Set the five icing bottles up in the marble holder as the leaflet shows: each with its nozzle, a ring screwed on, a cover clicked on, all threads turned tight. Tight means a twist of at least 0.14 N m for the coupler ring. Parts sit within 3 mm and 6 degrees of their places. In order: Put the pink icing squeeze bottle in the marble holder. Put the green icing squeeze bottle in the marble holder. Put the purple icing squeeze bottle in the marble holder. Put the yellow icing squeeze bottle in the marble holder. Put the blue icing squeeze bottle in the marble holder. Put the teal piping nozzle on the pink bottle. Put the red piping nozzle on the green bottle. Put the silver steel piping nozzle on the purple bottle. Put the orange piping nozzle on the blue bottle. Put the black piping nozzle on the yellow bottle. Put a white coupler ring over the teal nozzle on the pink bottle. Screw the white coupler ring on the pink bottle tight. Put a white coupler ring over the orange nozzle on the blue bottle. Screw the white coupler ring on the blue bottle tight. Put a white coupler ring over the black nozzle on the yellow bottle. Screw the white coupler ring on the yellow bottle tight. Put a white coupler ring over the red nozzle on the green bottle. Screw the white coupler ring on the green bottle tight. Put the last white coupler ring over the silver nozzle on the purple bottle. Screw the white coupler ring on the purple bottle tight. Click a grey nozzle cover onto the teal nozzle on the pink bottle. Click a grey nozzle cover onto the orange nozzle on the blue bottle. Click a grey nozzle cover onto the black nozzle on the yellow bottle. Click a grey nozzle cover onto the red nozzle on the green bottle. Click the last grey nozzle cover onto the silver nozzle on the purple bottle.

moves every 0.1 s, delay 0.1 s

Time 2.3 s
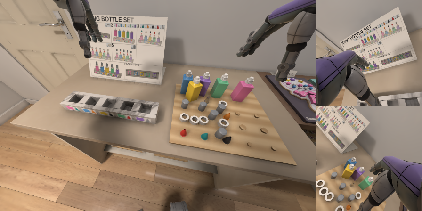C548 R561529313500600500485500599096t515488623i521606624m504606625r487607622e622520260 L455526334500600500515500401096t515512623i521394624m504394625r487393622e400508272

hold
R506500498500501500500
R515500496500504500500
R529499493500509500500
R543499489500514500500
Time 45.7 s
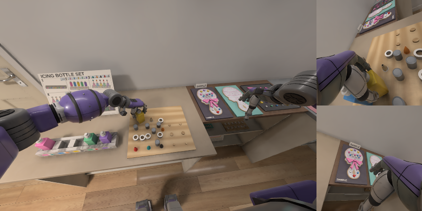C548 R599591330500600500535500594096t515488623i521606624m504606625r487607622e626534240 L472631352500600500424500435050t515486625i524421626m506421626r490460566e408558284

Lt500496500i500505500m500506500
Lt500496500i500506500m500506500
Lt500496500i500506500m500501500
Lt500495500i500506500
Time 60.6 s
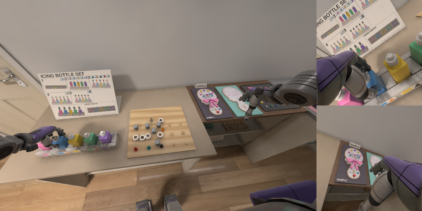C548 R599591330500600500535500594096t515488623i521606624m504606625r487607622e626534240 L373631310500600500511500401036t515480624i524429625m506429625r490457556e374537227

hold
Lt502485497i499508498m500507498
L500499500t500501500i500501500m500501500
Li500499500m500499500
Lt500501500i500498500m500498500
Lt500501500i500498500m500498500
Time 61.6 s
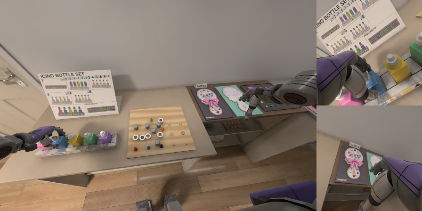C548 R599591330500600500535500594096t515488623i521606624m504606625r487607622e626534240 L373629310500600500511500401046t515485625i524424625m506424626r490458557e374537226

L521457499500504500500
L538461499500506500500t500499500r500500504
L552471499500507500500r500500502
L561484499500507500500
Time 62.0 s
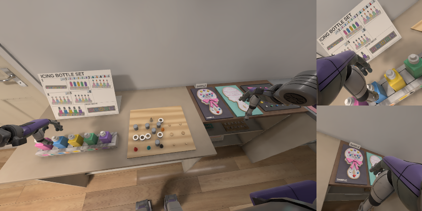C548 R599591330500600500535500594096t515488623i521606624m504606625r487607622e626534240 L381614309500600500506500400052t515487625i524420625m506420626r490460564e374532219

L565494499500508499500
L565502499499508499500
L567506499499509499500e499510527
L566507499500509500500e501511534
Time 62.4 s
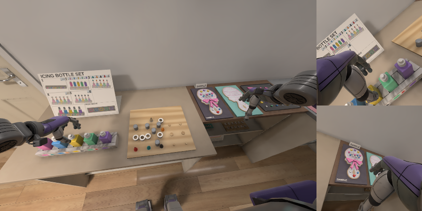C548 R599591330500600500535500594096t515488623i521606624m504606625r487607622e626534240 L407610309500600500496500400051t515486625i524420625m506420626r490460566e374533222

L565507499500509500500
L565508498500509500500
L566508498500509499500
L566508499500509499500e516523551
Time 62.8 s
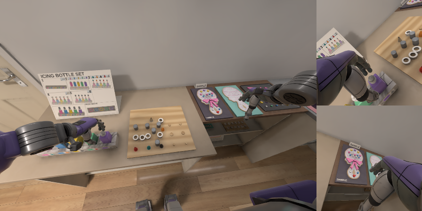C548 R599591330500600500535500594096t515488623i521606624m504606625r487607622e626534240 L434613308499600500483500401051t515486625i524420625m506420626r490460566e375539238

L566509498500509500500e522525555
L563511499500508500500e528527553
L563514498500507500500e534530549
L561520499500507500500e540532545
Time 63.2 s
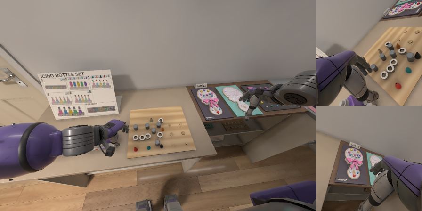C548 R599591330500600500535500594096t515488623i521606624m504606625r487607622e626534240 L461617307500600500471500404051t515486625i524420625m506420626r490460566e384549259

L556527498500507500500e542533536
L542531498500505500500e534529522
L527530499500504499500e524523510
L513523500e512514502
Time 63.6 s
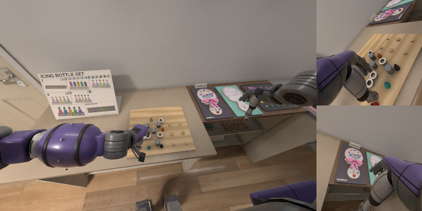C548 R599591330500600500535500594096t515488623i521606624m504606625r487607622e625534240 L483627306499600500463500407051t515486625i524420625m506420626r490460566e400562274

L504515499
L500506500501501500500
hold
hold
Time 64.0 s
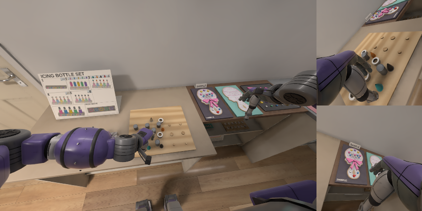C548 R599591330500600500535500594096t515488623i521606624m504606625r487607622e626534240 L487634306500600500460500408051t515486625i524420625m506420626r490460566e404567275

hold
L500506500t500495500i500505500m500505500
L500514499t501493499i500504500m500504499
L500521499t500498500i500502500m500502500
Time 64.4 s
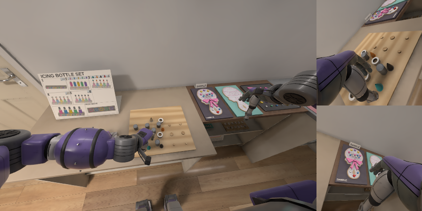C548 R599591330500600500535500594096t515488623i521606624m504606625r487607622e626534240 L487635306500600500460500408050t515485625i524421625m506421626r490460566e404567275

L500524500t500497500i500502500m500503500
L500521500t501487498i499507499m500507499r500500498
L500514500t500496500i500503500m500502500r500500501
Lt500503500i500499500r500500501e502501501
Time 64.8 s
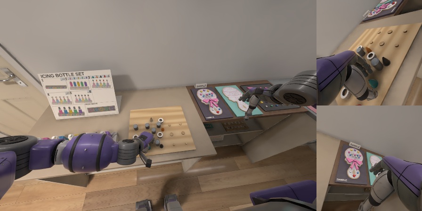C548 R599591330500600500535500594096t515488623i521606624m504606625r487607622e626534240 L487644306500600500460500408038t515479624i524426625m506426625r490460565e406571273

L500502500
Li500498500
Lt500502500
Lt500497500i500503500m500503500
